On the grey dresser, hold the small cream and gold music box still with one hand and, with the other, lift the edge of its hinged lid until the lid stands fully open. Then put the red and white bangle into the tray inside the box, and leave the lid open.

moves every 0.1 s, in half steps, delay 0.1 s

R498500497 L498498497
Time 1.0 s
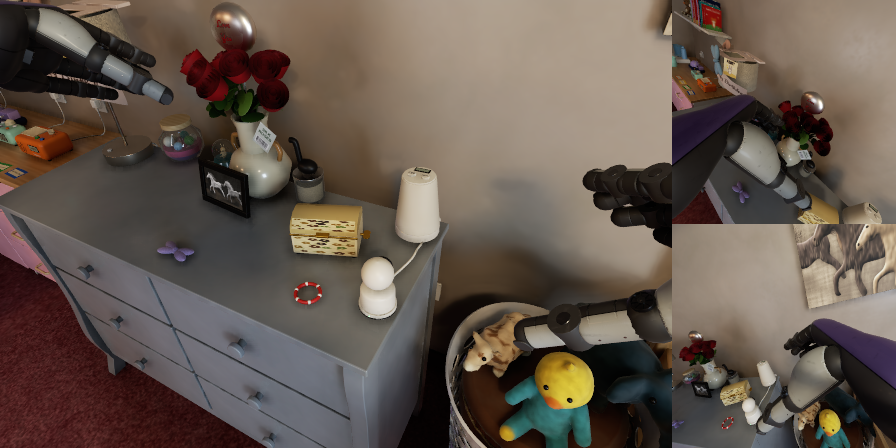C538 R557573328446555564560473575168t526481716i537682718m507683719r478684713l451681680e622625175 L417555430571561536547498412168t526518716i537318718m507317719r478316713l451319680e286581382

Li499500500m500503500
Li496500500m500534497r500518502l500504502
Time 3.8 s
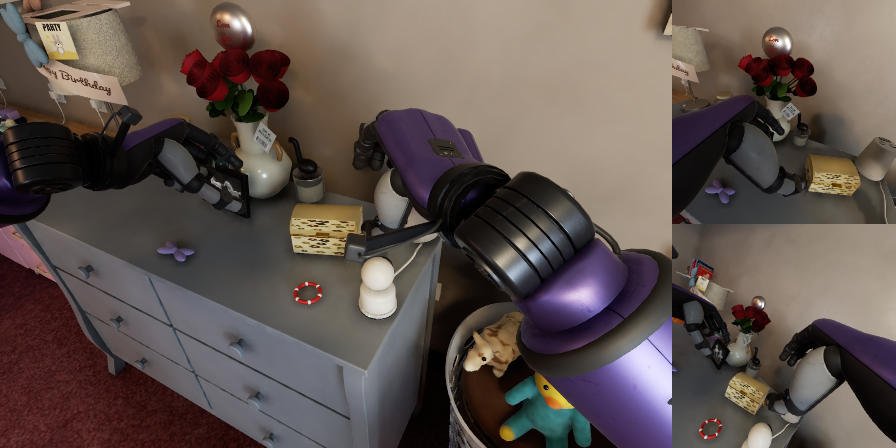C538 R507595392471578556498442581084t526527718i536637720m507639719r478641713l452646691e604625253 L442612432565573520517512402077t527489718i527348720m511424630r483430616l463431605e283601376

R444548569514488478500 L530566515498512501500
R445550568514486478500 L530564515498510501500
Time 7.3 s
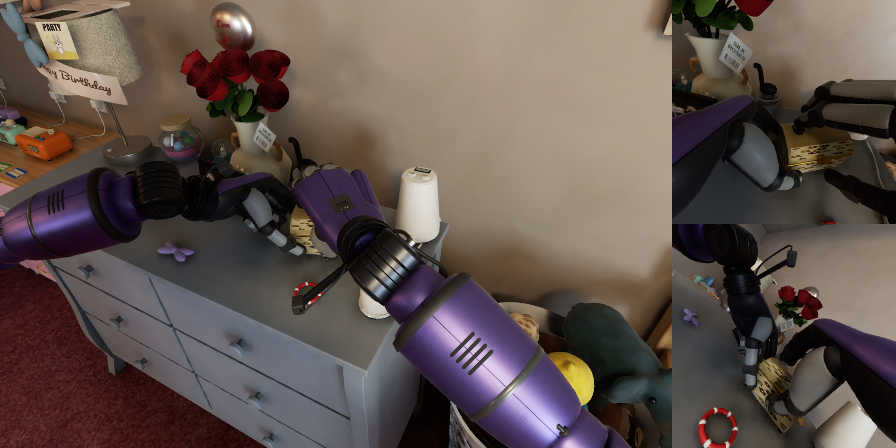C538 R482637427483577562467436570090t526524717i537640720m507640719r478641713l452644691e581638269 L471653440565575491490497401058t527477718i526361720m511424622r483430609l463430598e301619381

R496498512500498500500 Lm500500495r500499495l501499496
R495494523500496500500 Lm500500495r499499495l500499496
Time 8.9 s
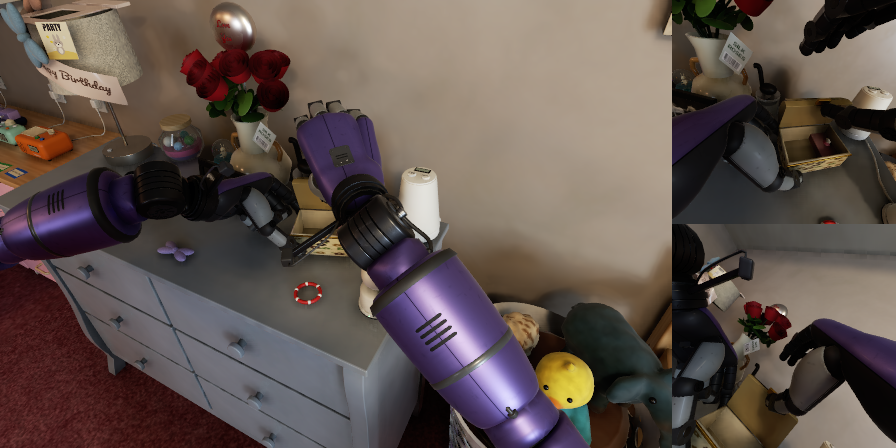C538 R485608445488557582479418554090t526524718i537640720m507640719r478641713l452644691e566643276 L471653440565575491490497401060t527477718i526362719m511421610r482426598l461426589e301619381

R509492533520510501500e433542503
R504496529517508500500
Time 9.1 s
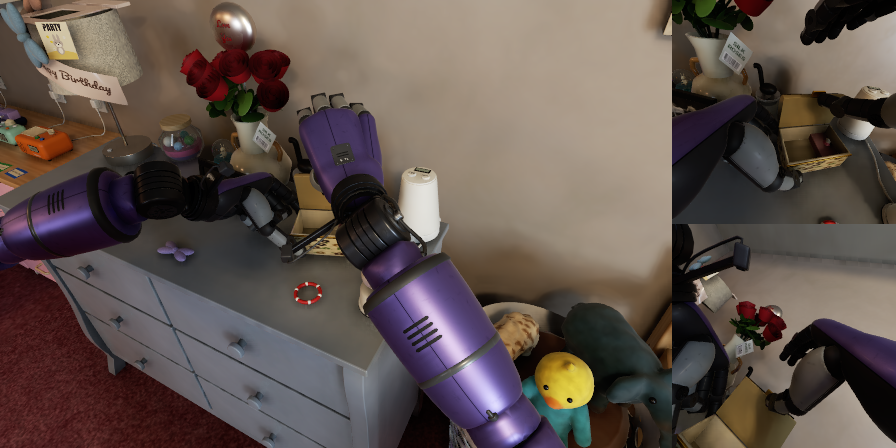C538 R486606450490551585481415549090t526524718i537640720m507640719r478641713l452644691e561647277 L471653440565575491490497401060t527477718i526362719m511421610r482426598l461426589e301619381

R504496527516508501500
R503502522513508501500 Lt500487499i501512499r500499499
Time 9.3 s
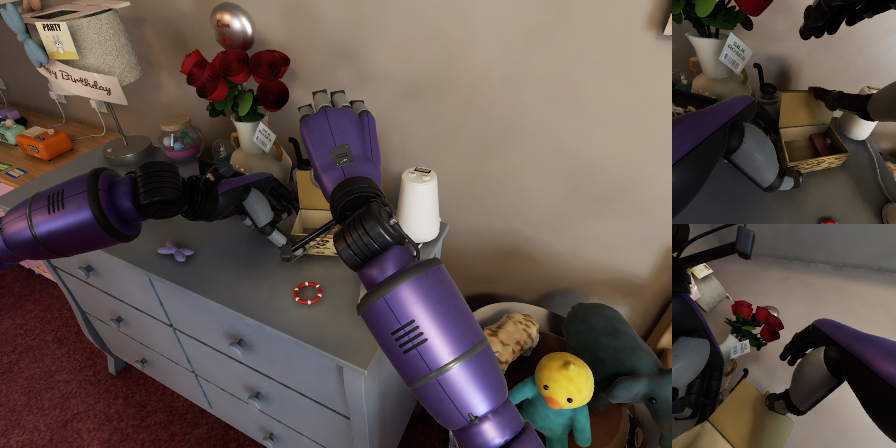C538 R487605453492546588482412545090t526524718i537640720m507640719r478641713l452644691e555651277 L471653440565575491490497401060t527477718i526362719m511421610r482426598l461426589e301619381

Lt500496500i500504500
Lt500501500i500499500r500501500l500500501
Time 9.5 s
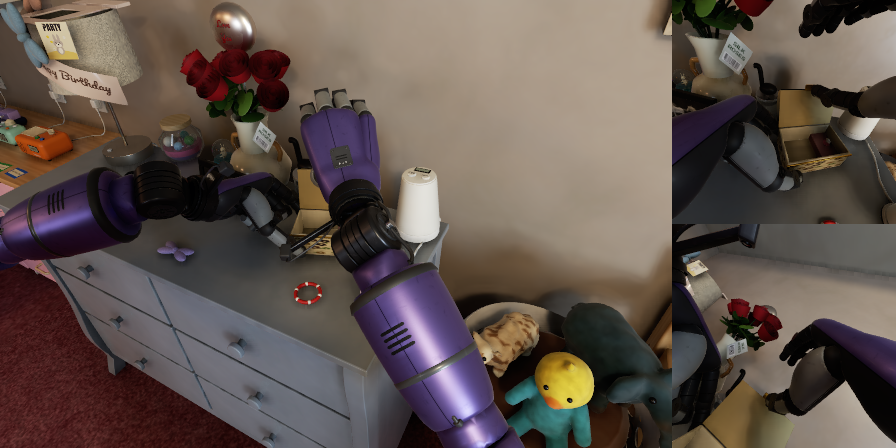C538 R488605456493543590483411542090t526524718i537640720m507640719r478641713l452644691e550654277 L471653440565575491490497401060t527478718i526362719m511421610r482425598l461426589e301619381

R500496497t501500500 Lt500502500i500498500r500501500l500500501
Lt500503500i500497500l501500500
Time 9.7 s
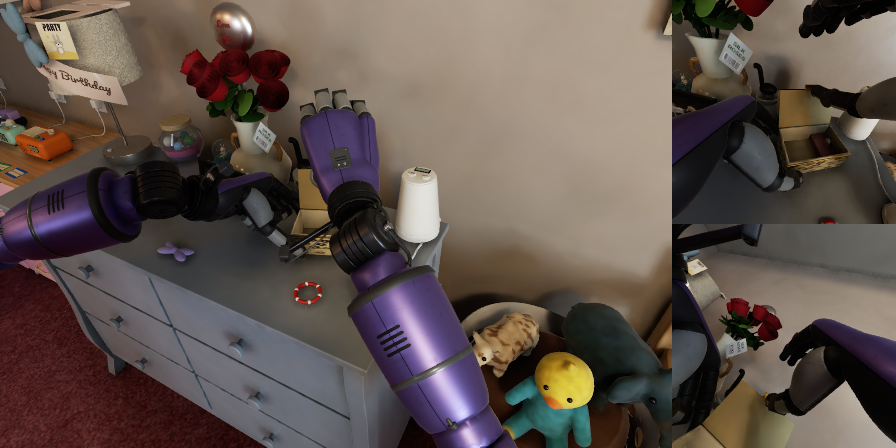C538 R488605455494543590483410541090t526524718i537640720m507640719r478641713l452644691e548655277 L471653440565575491490497401062t527479718i526360719m511421610r482426598l461426589e301619381

Lt500504500i500496500l501500500
Lt500509500i500490500m500502509r500502507l501503506
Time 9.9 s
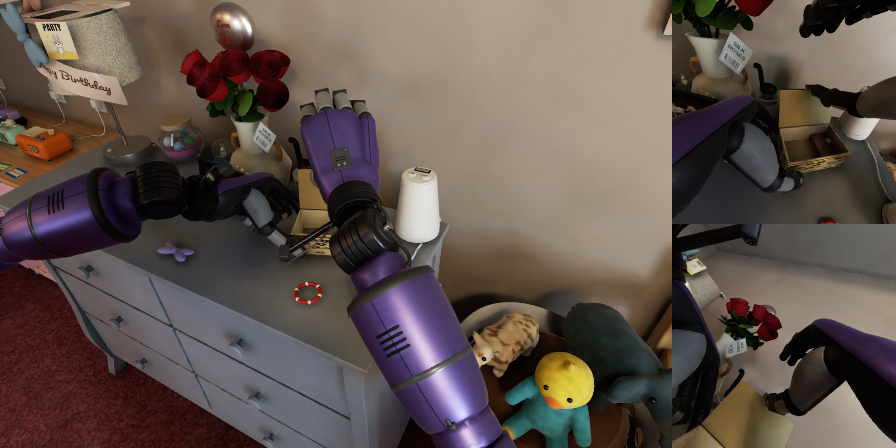C538 R488605456494543590483410541090t526524718i537640720m507640719r478641713l452644691e547655277 L471653440565575491490497401065t527481718i526359719m511421610r482426598l461426589e301619381

Lt500506500i500492500m500504513r500502506l500502506
Lt500503500m500503513r500502512l501502506
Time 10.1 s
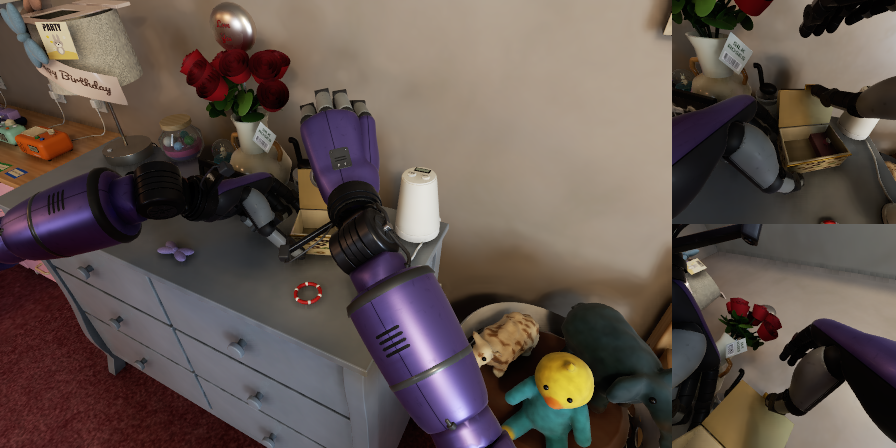C538 R488605455494543590483410541090t526524718i537640720m507640719r478641713l452644691e547655277 L471653440565575491490497401072t527486718i526352719m511423615r483428602l461429593e301619381

Rt500499499 Lm500500510r500501509l502504506
Lm500499507r500501508l502503506
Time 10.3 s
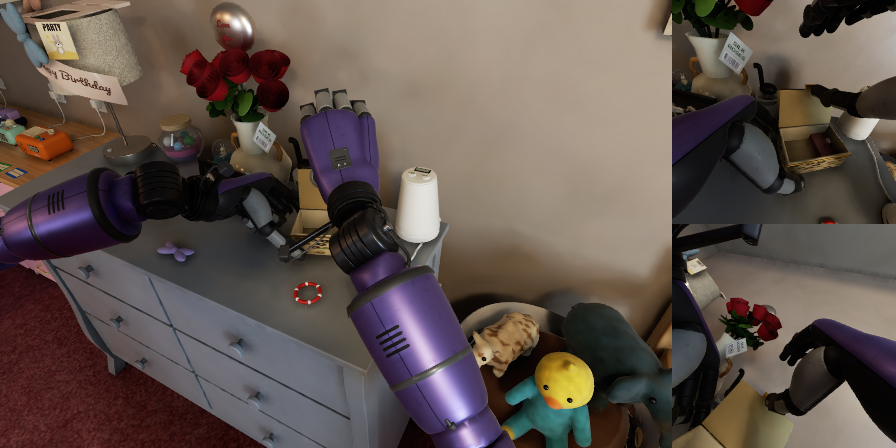C538 R488605455494543590483410541090t526524718i537640720m507640719r478641713l452644691e547655277 L471653440565575491490497401073t527487718i526350719m511425623r483429608l461429596e301619381

Lm500499505l501501507
R499498498 Lr500500503l501500503
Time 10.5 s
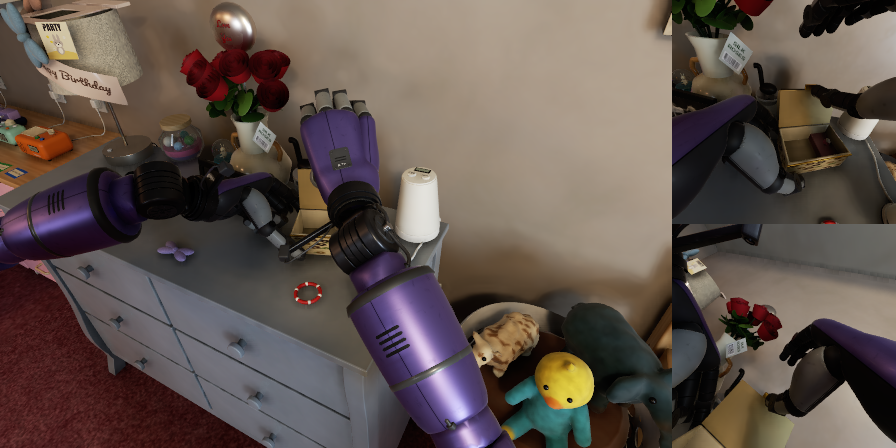C538 R488605456494543590483410541090t526523717i537640720m507640719r478641713l452644691e547655277 L471653440565575491490497401074t526487718i526350719m511424628r483430613l462432601e301619381

R499498498t500501501 Ll501500503
hold
L496496498
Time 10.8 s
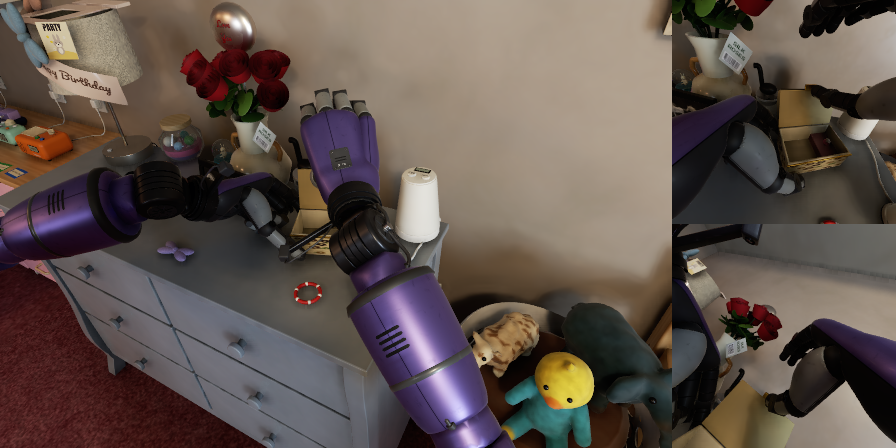C538 R488605456494543590483410541090t526523717i537640720m507640719r478641713l452644691e547655277 L471653440565575491490497401074t526487718i526350719m511424629r483430615l463432604e301619381

L479488498504502502500
L458476496511506505500t500496500i501504500e479476498
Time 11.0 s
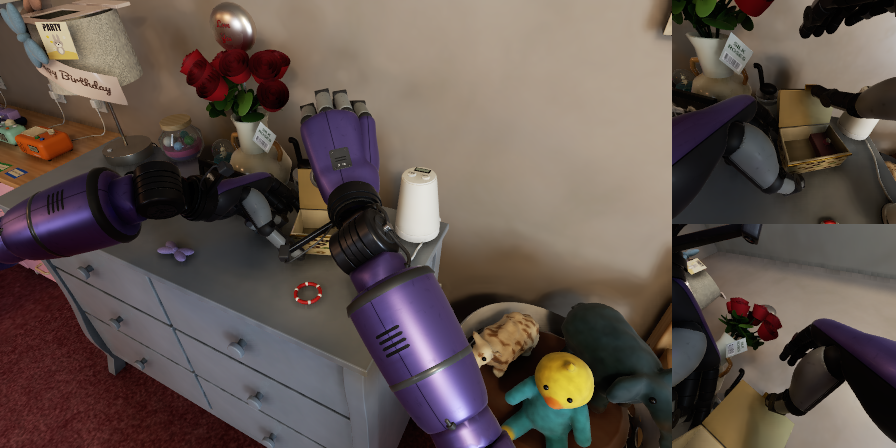C538 R488605456494543590483410541090t526524718i537640720m507640719r478641713l452644691e547655277 L471652440565575491490497401074t527487718i526350719m511424629r483429616l463432604e301619381

L446464489516510508500t500488500i501512500
R498496494 L446458482518514512500t500488500i500512500
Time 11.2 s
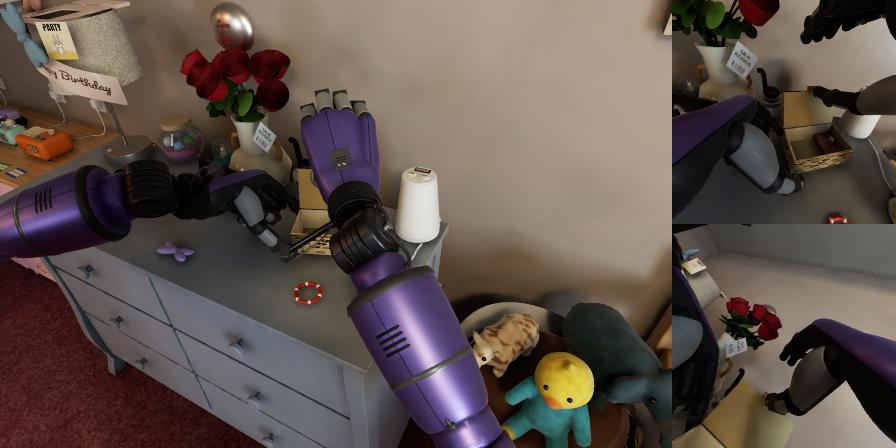C538 R488605456494543590483410541090t526524718i537640720m507640719r478641713l452644691e547655277 L465650440563577494488502401071t527485718i526352719m511424630r483429616l463432604e297616380

R505494477 L460458475519520513500t500489500i500512500
R514488458500498500500 L475460469519526516500t500491500i500512494
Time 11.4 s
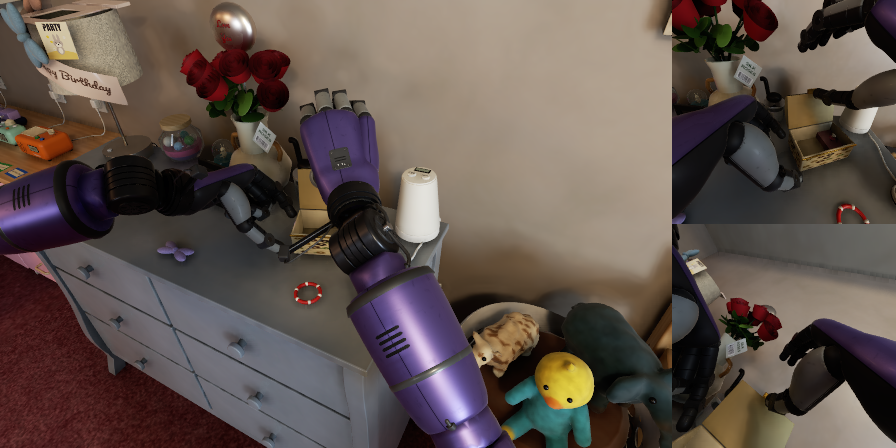C538 R488605455494543590483410541090t526524718i537640720m507640719r478641713l452644691e547655276 L460646438559580497482509402057t527476718i526362719m511424629r483429616l463432604e291612378

R533476442497496500500 L489464461519528516500t500491497i500512489
R551466437496496501500 L502468457517530517500t500491492i502512483
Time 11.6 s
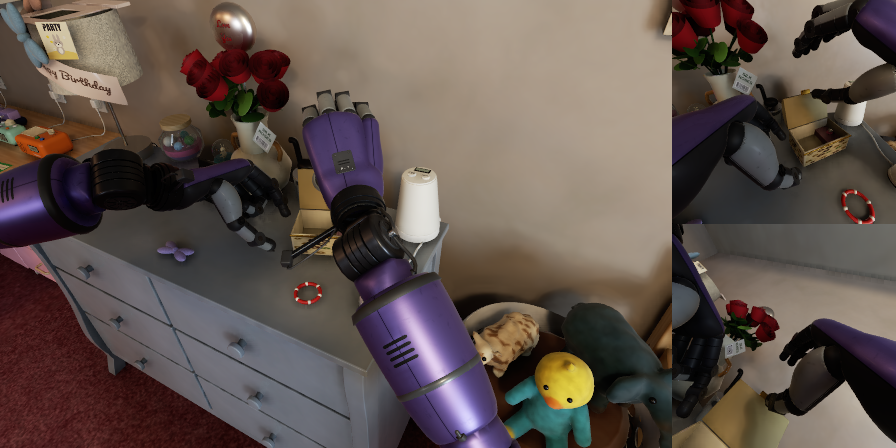C538 R490604450494543590483410541090t526524718i537640720m507640719r478641713l452644691e550657274 L457642435554584497472515405047t527470718i527371716m511424629r483429616l463432604e288608378

R566458444491492501500 L510476456516532518500t500491487i502511485
R575454457487490499500e646404485 L518480456514532517500t500494488i502510490
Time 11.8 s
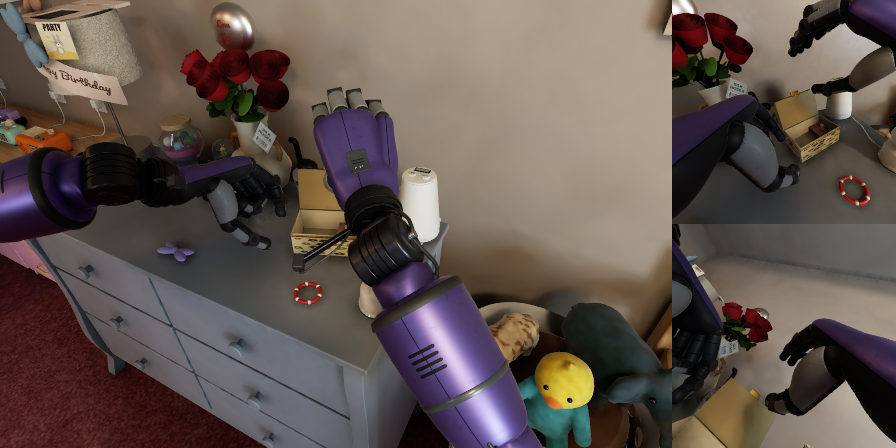C538 R496600443493544590483411542090t526524718i537640720m507640719r478641713l452644691e559655270 L457639431548588498461519410036t527463712i528379704m511424629r483429616l463432604e287605378

R587448470484488499500e651376488 L525488455512532516500t499499496i501510496
R588448479484488499500e640364484 L529490455510532515500t501497496i501510499
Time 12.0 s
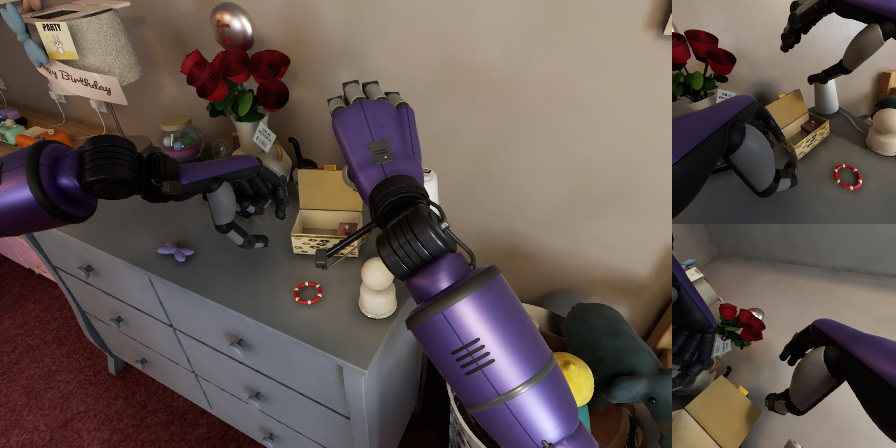C538 R504596439490548587481413545090t526524718i537640720m507640719r478641713l452644691e572648268 L459638426542591497449521417029t527459704i529385698m511424629r483429616l463432604e289603380

R591446487486488500500e628354480 L532494458510532515500t503488492i501505500
R592448491486488500500 L533498457509532516500i501505500m500500501
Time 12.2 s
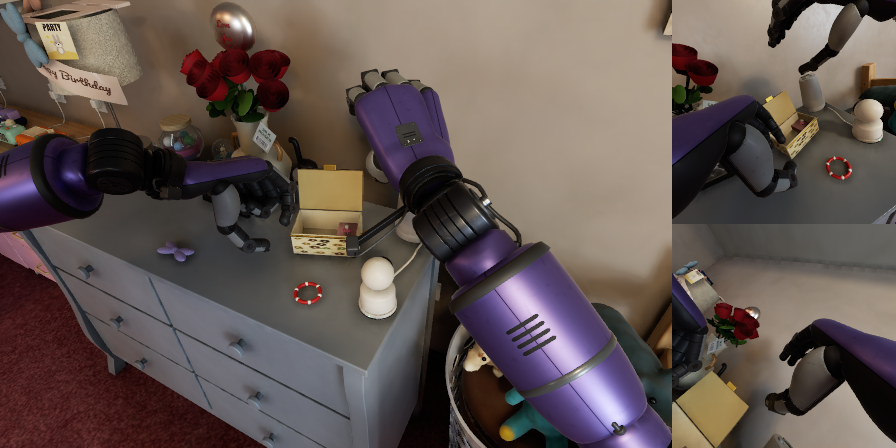C538 R513591437487552585479415549090t526524718i537640720m507640719r478641713l452644691e586636266 L462637421536593497438521424025t527458703i530391698m511424629r483429616l463432604e292602382

R590450495486488500500 L536504457509534516500t501491495i500504500
R585450496486490500500e575358478 L540504459509534516500t500495499i500504500e568496533
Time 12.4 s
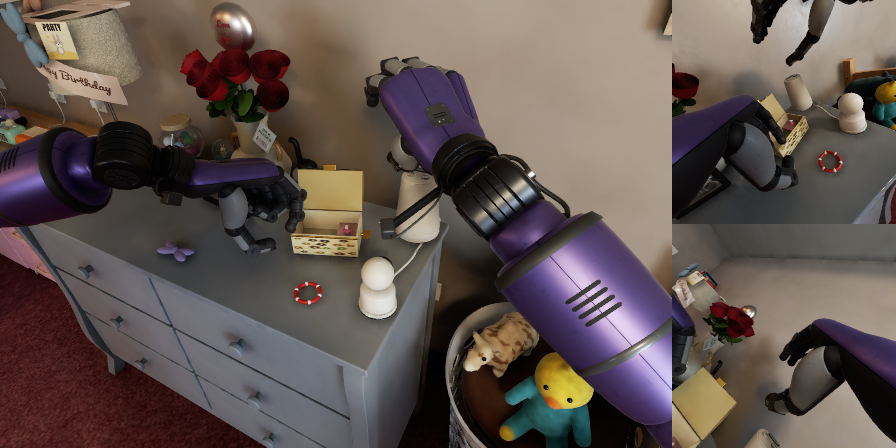C538 R522587437484556581476418552090t526524718i537640720m507640719r478641713l452644691e599621263 L465638417529596496428519434015t529449696i530392698m511424630r483429616l463432604e297601385

R568458496488494501500e545396488 L538506461509532516500
R547468496494496502500 L540508459508532514500t500497499
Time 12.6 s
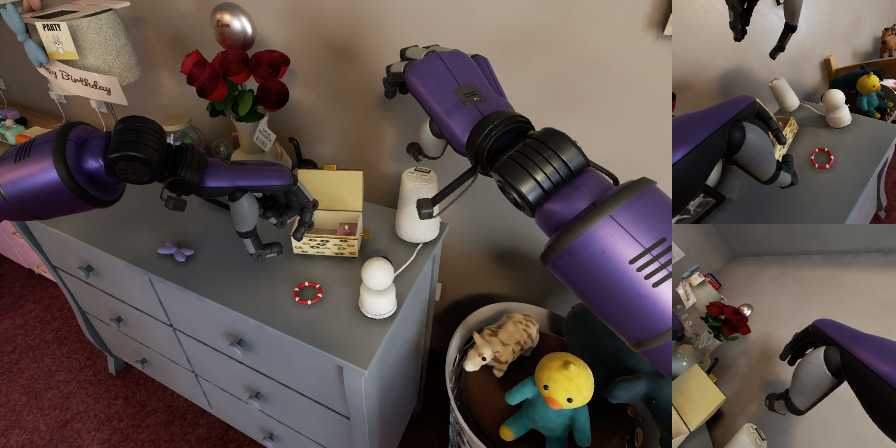C538 R531583436481560578474420555090t526524718i537640720m507640719r478641713l452644691e607607260 L469639413522597496419516444011t529446696i530394698m511424630r483429616l463432604e302600388

R523484498 L540514459506532515500t501497499i501503499m500500499r500500499l500499499
R507490500 L542516463506532515500t500498500i500501500m500499500r500501500l500499500
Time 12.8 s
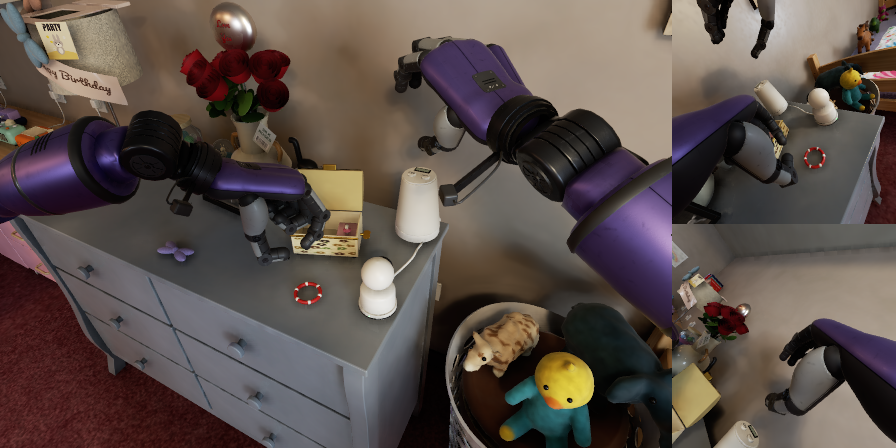C538 R535580436479561577474421556090t526524718i537640720m507640719r478641713l452644691e611599258 L473641409515599497411512455009t529444696i530394698m511424630r483429616l463432604e309599391

L542514463506532515500t500501500i500501499r500501500
L541514464508528514500t500497499i500504498m500500498r500500498l501500499
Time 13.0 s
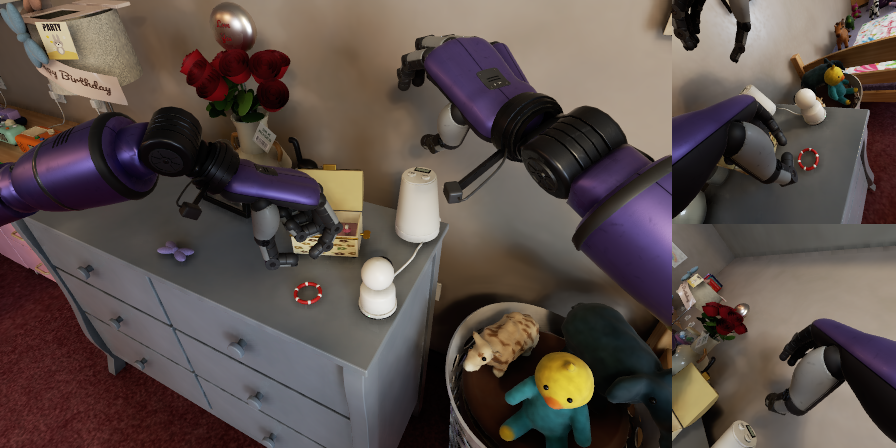C538 R535580436479561576474421556090t526524718i537640720m507640719r478641713l452644691e612597257 L477643405508600497406507467008t529443696i531396698m511424629r483430615l463431604e317599394

L531512471505522511500t500497500i499500500m500500501r500499500l501500500
L521510478505516507500t500497499i500503499m499500500r500499499l500500499
